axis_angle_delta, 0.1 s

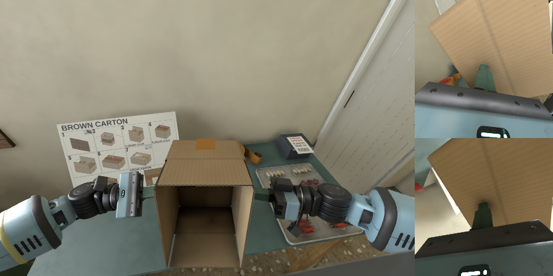R 349 -145 220, 33 94 -7, -86 33 39, 0. L 384 54 220, -5 -100 6, -91 2 -41, 0. Base. Head -9 40. Camera 112 -13 621, 76 -11 -64, -15 -99 0

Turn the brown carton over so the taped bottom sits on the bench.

right position: 0.2 0.3 -0.6; rotation: 0.02 0.85 -0.52 9.5; gripper: 0.0
left position: 0.5 -0.4 -0.7; rotation: -0.01 0.96 0.28 8.4; gripper: 0.0
base: 0.0 0.0 0.0
